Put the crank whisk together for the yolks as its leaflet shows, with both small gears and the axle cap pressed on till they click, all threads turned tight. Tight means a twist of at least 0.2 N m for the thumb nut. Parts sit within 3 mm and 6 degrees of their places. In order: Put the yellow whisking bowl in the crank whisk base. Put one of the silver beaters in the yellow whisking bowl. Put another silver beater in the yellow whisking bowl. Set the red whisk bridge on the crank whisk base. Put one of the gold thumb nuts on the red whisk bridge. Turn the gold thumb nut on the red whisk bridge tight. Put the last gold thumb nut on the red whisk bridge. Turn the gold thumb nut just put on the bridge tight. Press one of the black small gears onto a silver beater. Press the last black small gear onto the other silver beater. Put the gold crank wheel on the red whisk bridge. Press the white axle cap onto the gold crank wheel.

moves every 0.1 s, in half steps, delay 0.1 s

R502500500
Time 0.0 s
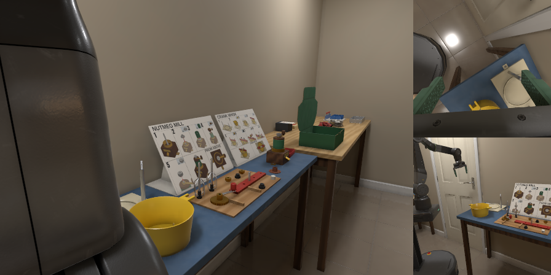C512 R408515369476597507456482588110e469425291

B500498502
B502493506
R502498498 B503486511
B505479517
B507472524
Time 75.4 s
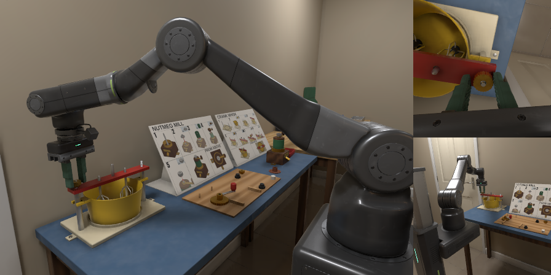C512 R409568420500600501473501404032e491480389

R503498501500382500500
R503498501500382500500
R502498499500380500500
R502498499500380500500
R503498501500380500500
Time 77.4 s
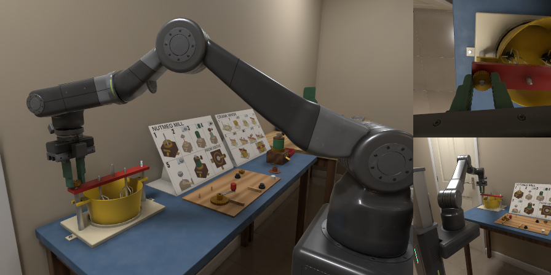C512 R409568420500600500555500583025e491481389

R504498502500620500500
R504498502500620500500
R504498502500622500500
R504498502500622500500
R504498502500620500500
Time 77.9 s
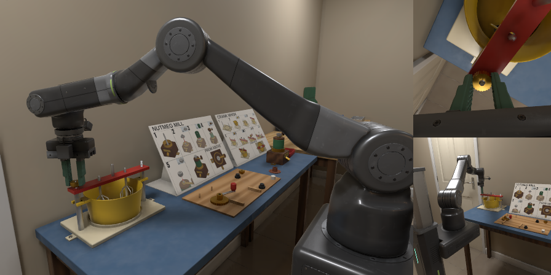C512 R408568420500600500599500490025e491480389

R505498504500620500500
R505498504500622500500
R507498503502622499500
R507498503502620499500
R507498503500620500500
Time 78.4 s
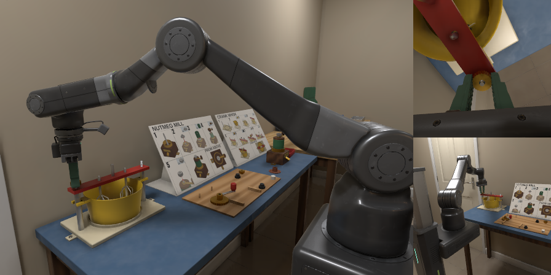C512 R408569420500600500535500406025e491480389

R507498503500622500500
R507498503500622500500
R506498501499622498500
R506498501499620498500
R506498501500620500500
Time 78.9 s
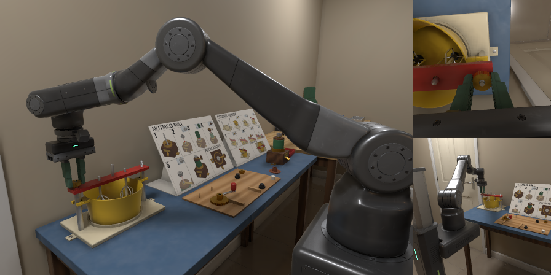C512 R408569420500600500432500427025e491481389

R506498501500622500500
R506498501500622500500
R506498501500620500500
R506498501500620500500
R506498501500622500500
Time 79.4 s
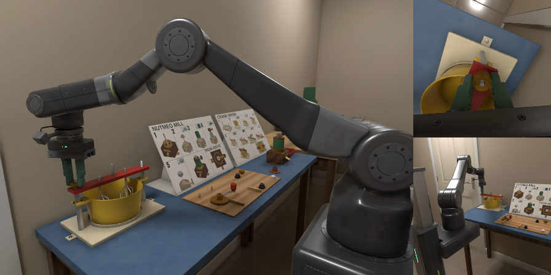C512 R408569420500600500404500528025e491481389

R506498501500622500500
R506498501500622500500
R504498502500612500510
R504498502500572500507
R504498502500528500500
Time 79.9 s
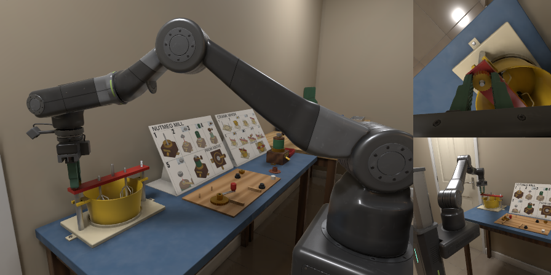C512 R409569420500600500480500598025e491481389

hold
hold
hold
hold
hold
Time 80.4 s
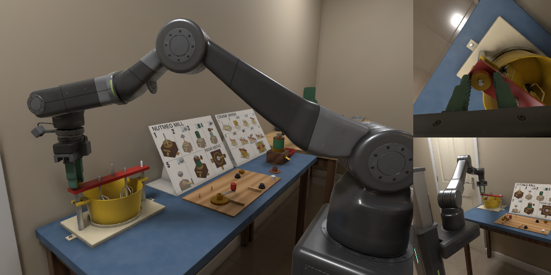C512 R409569420500600500492500600032e491481389

R502498499500452500500
R503498501500402500500
R504498499500382500500
R503498501498380501500
R503498501498380501500
